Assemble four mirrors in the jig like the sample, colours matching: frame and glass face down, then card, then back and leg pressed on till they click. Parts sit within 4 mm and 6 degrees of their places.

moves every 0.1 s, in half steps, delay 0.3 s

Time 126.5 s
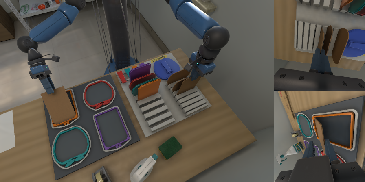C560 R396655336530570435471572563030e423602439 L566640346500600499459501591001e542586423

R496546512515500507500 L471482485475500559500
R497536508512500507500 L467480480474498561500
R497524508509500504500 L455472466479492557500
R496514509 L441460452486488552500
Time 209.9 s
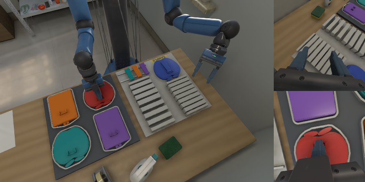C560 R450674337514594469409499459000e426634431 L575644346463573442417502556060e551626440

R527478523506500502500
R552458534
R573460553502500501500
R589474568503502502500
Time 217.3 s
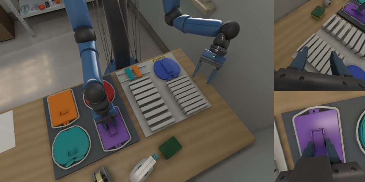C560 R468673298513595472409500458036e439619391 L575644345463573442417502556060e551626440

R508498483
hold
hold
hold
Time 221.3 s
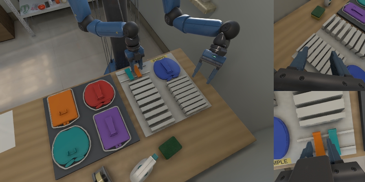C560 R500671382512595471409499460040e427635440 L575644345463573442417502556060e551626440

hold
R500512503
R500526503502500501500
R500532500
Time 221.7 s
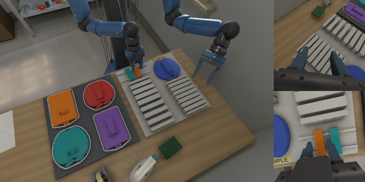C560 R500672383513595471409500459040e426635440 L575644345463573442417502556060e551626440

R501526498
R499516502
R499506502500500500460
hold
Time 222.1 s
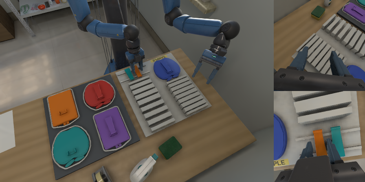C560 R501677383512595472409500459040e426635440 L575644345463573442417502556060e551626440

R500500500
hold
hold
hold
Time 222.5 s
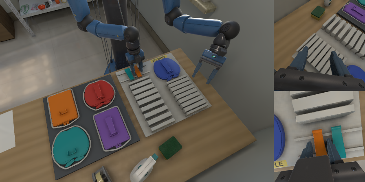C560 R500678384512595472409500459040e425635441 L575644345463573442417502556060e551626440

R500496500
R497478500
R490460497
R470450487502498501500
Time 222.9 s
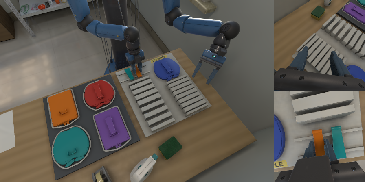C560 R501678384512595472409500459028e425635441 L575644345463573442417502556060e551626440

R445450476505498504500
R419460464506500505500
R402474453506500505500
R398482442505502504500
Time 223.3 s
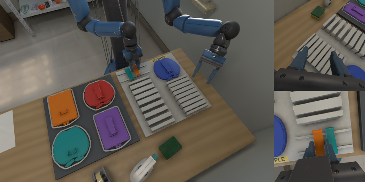C560 R496670382512596473409500458028e425635441 L575644345463573442417502556060e551626440

R399486435503504502500
R399492431500504503500
R400494426499504502500
R403498426499504502500
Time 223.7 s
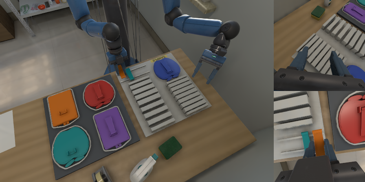C560 R475664371510597478409500459028e423635443 L574644345463573442417502556060e551626440

R401502425497504500500
R400506426497504500500
R398508430497504500500
R395512433496504499500
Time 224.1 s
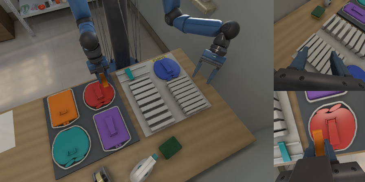C560 R453663355510597478408500461028e425635440 L575644345463573442417502556060e551626440

R396514436496502499500
R395516440494500501500
R395520443494498501500
R400522449496494499500
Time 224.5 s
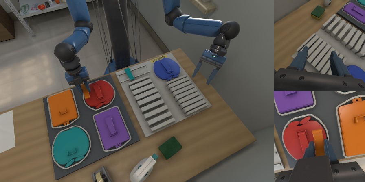C560 R430665340510596475407501463028e425635432 L575644345463573442417502556060e551626440

R410522456496494499500
R436518469497496500500
R463510482
R485504493500498500500
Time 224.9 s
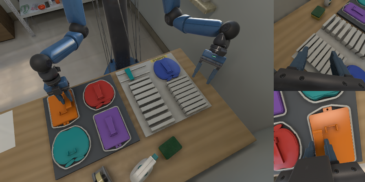C560 R408669329512595473408500460028e420633422 L575644345463573442417502556060e551626440

R496500499
hold
hold
R500506500
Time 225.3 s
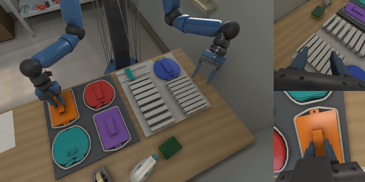C560 R401671326513595472409500458028e417631417 L574644345463573442417502556060e551626440

R500510500
R500514503
R500516503497500500500
R499512502
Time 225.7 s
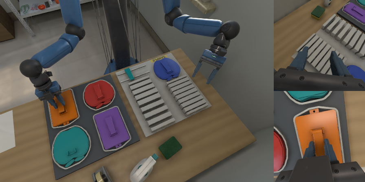C560 R401672326513595473409500458028e416631417 L575644345463573442417502556060e551626440

R500506500500500500510
R500502500500500500508
hold
hold
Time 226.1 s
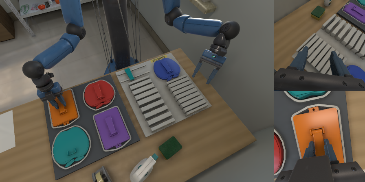C560 R400675326513595472409500458028e417632418 L575644345463573442417502556060e551626440

R501498498
R502488494
R506480489
R512480474
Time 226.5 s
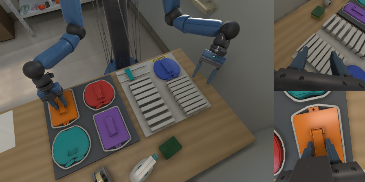C560 R401675326513595471409500458036e417632418 L575644345463573442417502556060e551626440

R516486462500500500464
R518492461
R516496469
R509498482
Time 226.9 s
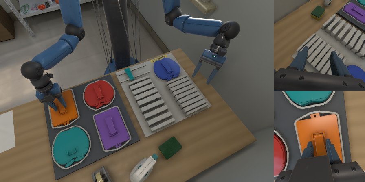C560 R402672322513595471409500458036e417631415 L575644345463573442417502556060e551626440

R502498494500500500500
R500498500
hold
hold
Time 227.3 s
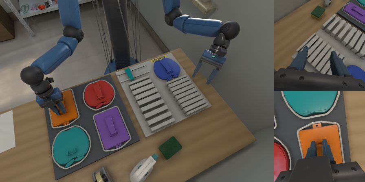C560 R405671316513595472409500458012e416629409 L575644345463573443417502556060e551626440

hold
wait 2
R499508502
R499518502
R498524503
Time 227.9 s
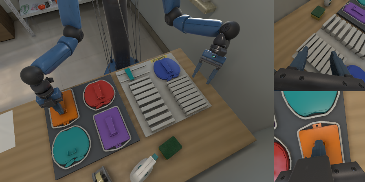C560 R405671316513595472409500458000e416629409 L575644345463573442417502556060e551626440

R498526503
R498534506
R498542506
R498544506
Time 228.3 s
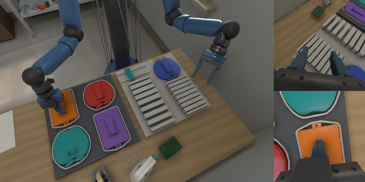C560 R405673316513595471409499458000e416629410 L575644345463573442417502556060e551626440

R498544506
R498544506507500500500
hold
hold
R501524506
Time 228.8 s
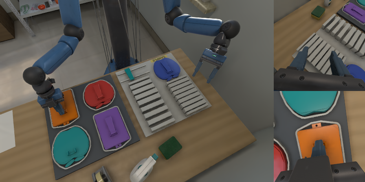C560 R405674316513594469409499458000e416629410 L575644346463573442417502556060e551626440

R505504506506502502540
R525482517506504502500
R551462529503506502500
R576460545499510504500
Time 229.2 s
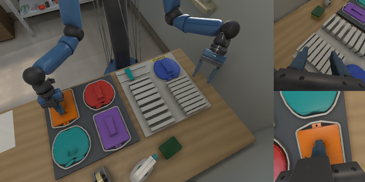C560 R405674316513595470409499459000e416629410 L575644346463573442417502556060e551626440

R594474559496512505500
R600488564496510505500
R598494562495508504500
R597498564492508501500
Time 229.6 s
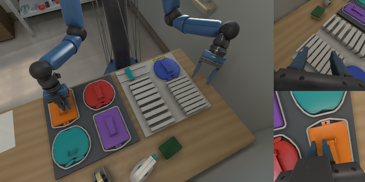C560 R415668322509595471407498463025e420631416 L574644345463573443417502556060e551626440

R596500568490506500500
R595500573488502499500
R597500574487498497500
R596502576486496495500
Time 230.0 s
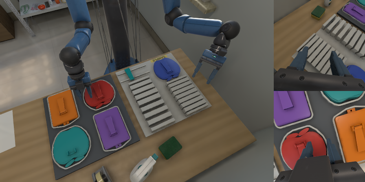C560 R437666336504594466405493471040e425635432 L575644345463573443417502556060e551626440

R593504576488494493500
R593508576490490490500
R593512579490488487500
R591516579491486488500
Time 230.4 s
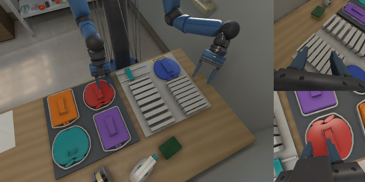C560 R458666352505590457405491471040e422635446 L575644345463573442417502556060e551626440

R584518574494486488500
R565516557497488490500
R544514538499492494500
R521508519501496496500
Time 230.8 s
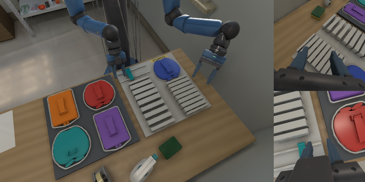C560 R479668369515586451407496464040e413634452 L574644345463573443417502556060e551626440

R508502506
hold
hold
R500514500
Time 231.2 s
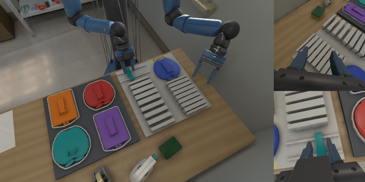C560 R489671378522584450409500459040e410633451 L575644345463573442417502556060e551626440

R500526500
R498530499
R498528499
R500518500
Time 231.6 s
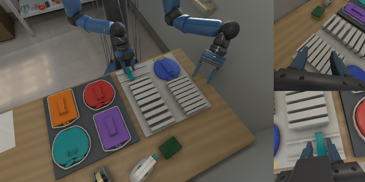C560 R489672378522584451409500459040e410633451 L575644345463573442417502556060e551626440

R500506500500500500460
R500500500
hold
hold
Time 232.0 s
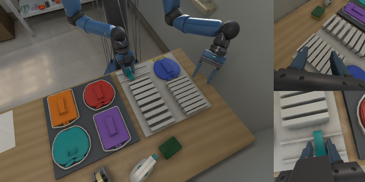C560 R489678378522584451409500459040e409633451 L575644345463573442417502556060e551626440

hold
hold
R500496500
R500478500
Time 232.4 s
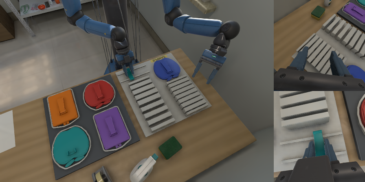C560 R489678378522584451409500459028e409633451 L575644345463573442417502556060e551626440

R498458493497500500500
R489444472496504499500
R478438446494506498500
R466446419490508500500
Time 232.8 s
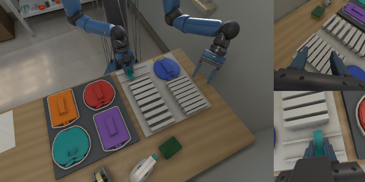C560 R489674378522584450409500459028e409633451 L575644345463573442417502556060e551626440

R458458400488512499500
R450468391490512500500
R445480390493510502500
R442490391496506505500
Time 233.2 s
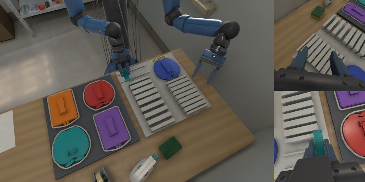C560 R483662364521581445407499463028e414634451 L575644345463573442417502556060e551626440

R441496392499504504500
R440504394502502504500
R439510396503500502500
R436514399506498502500
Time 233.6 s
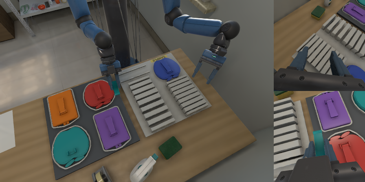C560 R471658340516579441405496469028e423635443 L575644345463573442417502556060e551626440

R435516400507496500500
R434518402507496500500
R431518402506494499500
R428520407504492498500
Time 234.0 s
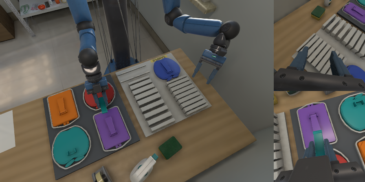C560 R457661317516581444405496468028e428634427 L575644345463573442417502556060e551626440

R425520410504492498500
R423522413504494498500
R422524421503494500500
R430522434500496500500
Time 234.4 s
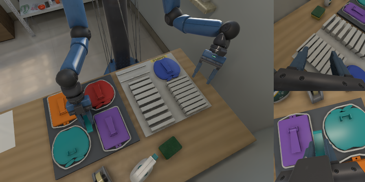C560 R441665296519583448407499463028e427629408 L575644345463573442417502556060e551626440

R443518449500496500500
R469510474500498500500
R492502494
hold
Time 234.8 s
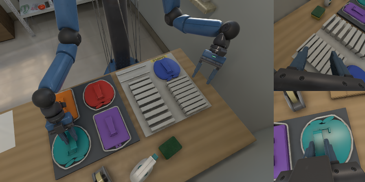C560 R425670280522584450409500459028e420619390 L574644345463573442417502556060e551626440

hold
hold
hold
R501502498
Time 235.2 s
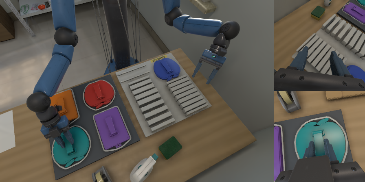C560 R422671278523584450409500459028e418616386 L575644345463573442417502556060e551626440

hold
hold
hold
R499504502
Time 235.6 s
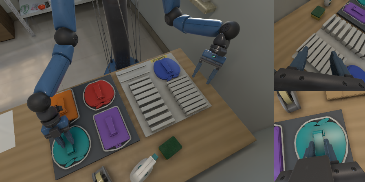C560 R423671278523584450409500459028e418616386 L574644345463573442417502556060e551626440

R499510502
R499514502
R500514500
R500510500
R500506500500500500510
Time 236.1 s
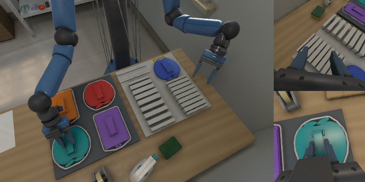C560 R422672278523584451409500459028e418616386 L575644345463573442417502556060e551626440

R500502500500500500508
hold
hold
R500498500
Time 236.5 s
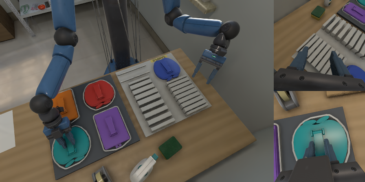C560 R422675278522584451409500459028e418616386 L575644345463573442417502556060e551626440

R502488497
R506480489
R512480474
R518484463500500500464
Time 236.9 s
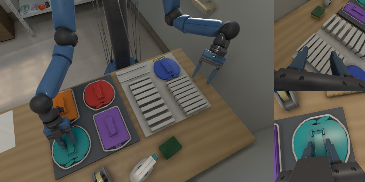C560 R422674278522584451409500459036e418616386 L575644345463573442417502556060e551626440

R518490463
R515496471
R507498485
hold
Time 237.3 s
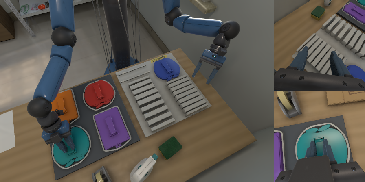C560 R425670271523584451409500459015e419612380 L575644345463573442417502556060e551626440

hold
hold
hold
hold
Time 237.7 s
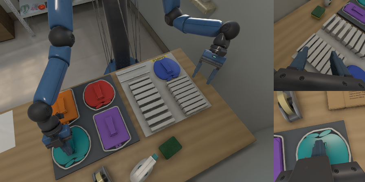C560 R427670268522584451409500459000e419607376 L575644345463573442417502556060e551626440

R500510500
R499518502
R498522503
R498526503
R498536506
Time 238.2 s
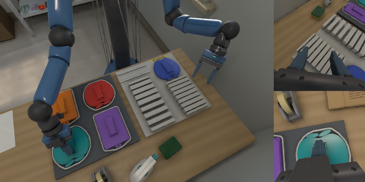C560 R427671268522584451409500459000e419607376 L575644345463573442417502556060e551626440

R497546508
R497552508
R497556508
hold
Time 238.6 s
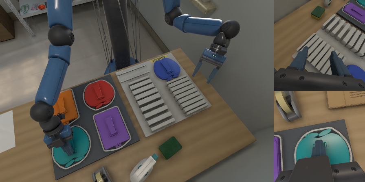C560 R427673268523583449409499459000e419606375 L575643346463573442417502556060e551626440

hold
R497536508
R497514508
R492478514
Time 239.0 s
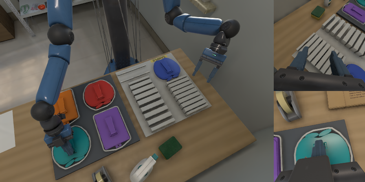C560 R427673269523582448409499459000e419606375 L575643347463573442417502556060e551626440

R483442525503500500540
R474414543498500496540
R469416567498498496540
R467422580497498498540
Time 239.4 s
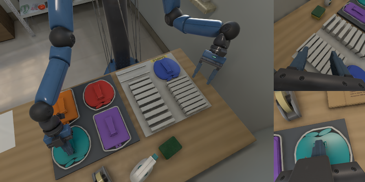C560 R426672270523584451409500459000e419609378 L575644344463573443417502556060e551626440

R465428582496500499540
R470440573497500500539
R478452559497500500500
R486468537
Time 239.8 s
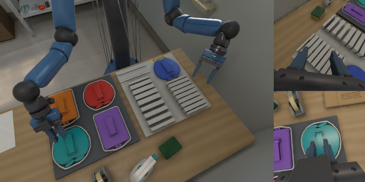C560 R419654283525582449409501458031e417619390 L575644346463573442417502556060e551626440

R494484518
R496494505500500500500
hold
hold
